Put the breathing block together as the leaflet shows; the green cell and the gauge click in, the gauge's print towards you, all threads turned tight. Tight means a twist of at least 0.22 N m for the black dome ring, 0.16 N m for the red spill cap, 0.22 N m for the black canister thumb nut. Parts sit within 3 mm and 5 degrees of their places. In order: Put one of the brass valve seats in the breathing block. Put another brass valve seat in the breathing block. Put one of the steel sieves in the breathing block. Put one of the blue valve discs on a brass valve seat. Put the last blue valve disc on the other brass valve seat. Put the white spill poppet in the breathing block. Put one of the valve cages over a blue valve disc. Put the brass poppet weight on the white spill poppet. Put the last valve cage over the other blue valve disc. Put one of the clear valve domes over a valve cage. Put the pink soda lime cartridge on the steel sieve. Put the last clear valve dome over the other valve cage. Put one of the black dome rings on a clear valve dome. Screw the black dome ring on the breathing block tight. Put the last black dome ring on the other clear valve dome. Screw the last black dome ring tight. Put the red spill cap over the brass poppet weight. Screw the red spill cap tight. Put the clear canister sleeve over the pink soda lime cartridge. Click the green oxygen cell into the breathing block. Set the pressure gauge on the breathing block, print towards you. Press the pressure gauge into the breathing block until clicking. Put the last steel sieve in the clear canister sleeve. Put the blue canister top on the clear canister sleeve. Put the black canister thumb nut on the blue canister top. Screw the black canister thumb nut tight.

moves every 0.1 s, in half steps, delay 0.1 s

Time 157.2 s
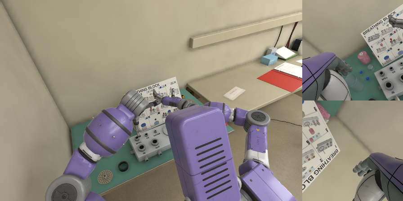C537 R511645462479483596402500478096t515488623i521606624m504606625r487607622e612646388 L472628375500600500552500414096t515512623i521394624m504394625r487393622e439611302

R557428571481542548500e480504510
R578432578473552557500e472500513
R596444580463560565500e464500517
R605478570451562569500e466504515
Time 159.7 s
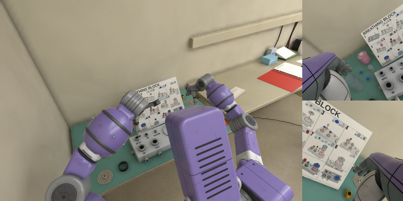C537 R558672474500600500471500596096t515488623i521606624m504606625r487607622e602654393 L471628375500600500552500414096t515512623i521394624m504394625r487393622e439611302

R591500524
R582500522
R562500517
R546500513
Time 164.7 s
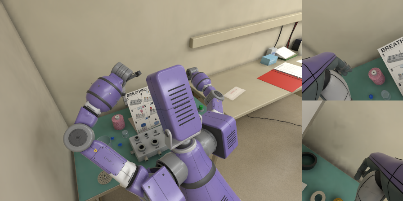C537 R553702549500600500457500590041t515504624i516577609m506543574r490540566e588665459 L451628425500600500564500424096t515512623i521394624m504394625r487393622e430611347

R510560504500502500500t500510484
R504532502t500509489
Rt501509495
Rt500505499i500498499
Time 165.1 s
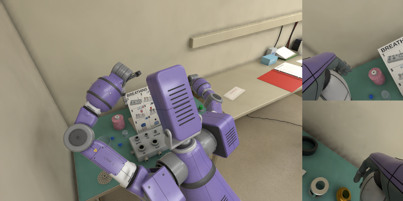C537 R555715551500600500458500591024t516517608i517569608m506543574r490540566e587670458 L451628425500600500564500424096t515512623i521394624m504394625r487393622e430611347

Rt500508498i501490496m500500498r500500498
Rt500501500i500501500m500501500r500500499
R500500500t501502499i500499500
R502510502t501500501i499505502r500500501
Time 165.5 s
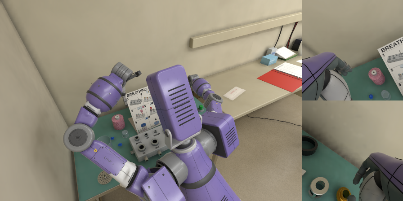C537 R555715551500600500458500591014t516525606i518564606m506543573r490540565e587670458 L451628425500600500564500424096t515512623i521394624m504394625r487393622e430611347

R502522506m500500501
R502532506500498500500
R500536506i500501500
R500536502
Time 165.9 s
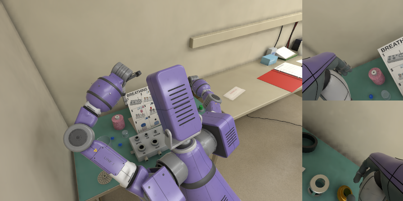C537 R556719551500600500457500590016t517525607i517569608m506544574r490540566e585671459 L451628425500600500564500424096t515512623i521394624m504394625r487393622e430611347

R500530500
R500516500
R500506500
Rt500499500
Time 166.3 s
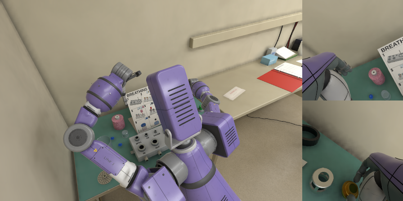C537 R556725552500600500457500590016t517525606i517569608m506544574r490540566e583673459 L451628424500600500564500424096t515512623i521394624m504394625r487393622e430611347

Rt500500501i500497500
Rt500500501i501495500
Ri501495500
Rt500501500i500499499
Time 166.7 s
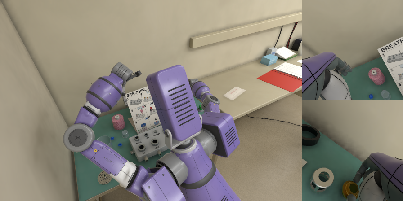C537 R556725552500600500457500590015t517525606i517567608m506544574r490540566e583673459 L451628424500600500564500424096t515512623i521394624m504394625r487393622e430611347

Rt500503499i500497498m500500499r500500499
Rt500504499i500496498m500500497r500500497
Ri501495498
Rm500500497r500500497
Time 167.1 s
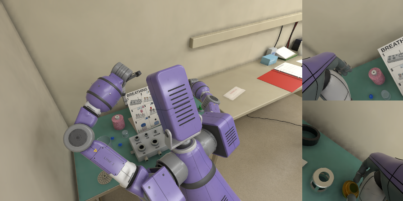C537 R556725552500600500457500590015t517526606i517568608m506544573r490540565e583673459 L451628424500600500564500424096t515512623i521394624m504394625r487393622e430611347

R502502500t500504499i501494497m500500497r500500497
R502500500t500505499i501493497m500500497r500500497
R502496500
R500478500i501492497m500500497r500501497
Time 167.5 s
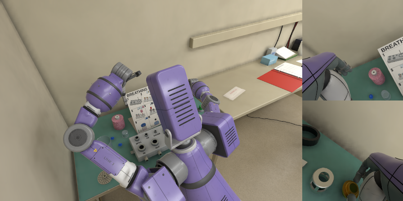C537 R556725552500600500457500590015t517526606i517568608m506544569r490540561e583673459 L451628425500600500564500424096t515512623i521394624m504394625r487393622e430611347

R500456500500498500500e510476504
R498424500500496500500t500506498m500500497r500501498
R498402498500496500500
R496386496500494500500i501493497m500500497r500501498
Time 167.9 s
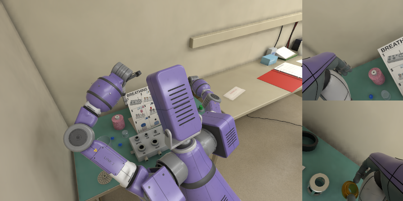C537 R556717552500600500456500590015t517526607i517567608m506544566r490541558e585669459 L451628425500600500564500424096t515512623i521394624m504394625r487393622e430611347

R496386494500494500500
R494382490500494500500
R490382486498494500500
R486386480498494500500
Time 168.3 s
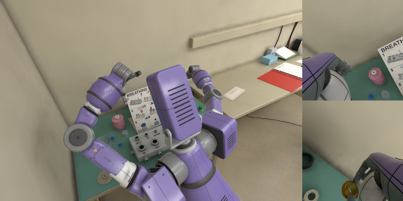C537 R555693551500600500453500588015t517526607i517567608m506544563r490542556e585660460 L451628425500600500564500424096t515512623i521394624m504394625r487393622e430611347

R482390476500494500500
R477388468500492500500
R471394463500492500500e496454500
R463400451500494500500
